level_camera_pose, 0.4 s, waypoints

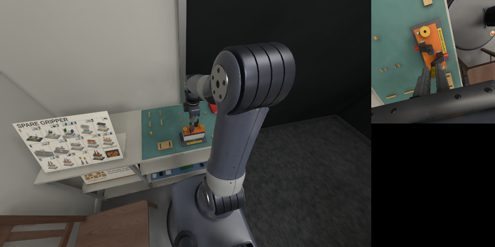R 40 525 445, 2 100 -2, 23 -3 -97, 13. Base. Head -13 52. Camera 732, 1 79 62, 100 -1 0
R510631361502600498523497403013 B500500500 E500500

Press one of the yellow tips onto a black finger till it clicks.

R510630361501600497523496403003
